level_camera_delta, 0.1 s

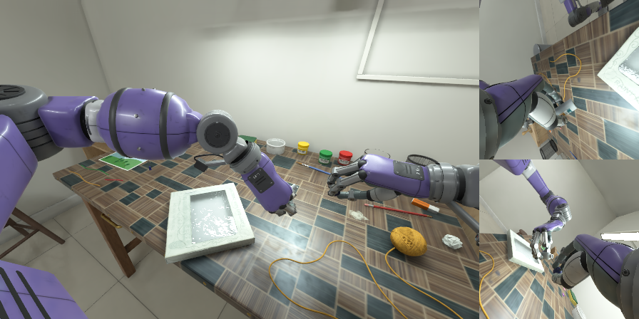R 209 255 308, -44 75 49, -79 -58 18, 9, tips 15 34 124, 24 57 125, 6 58 125, -10 43 56. L 98 291 329, 53 64 56, -42 -37 82, 17, tips 15 -30 125, 23 -62 125, 6 -61 124, -10 -43 56. Camera 1153, 0 50 87, 100 0 0

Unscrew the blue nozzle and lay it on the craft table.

R500516517483533500491t501511496i499494498m500494498r500499500 L476504513485475499485t503471489i499511496m500516492r500500500
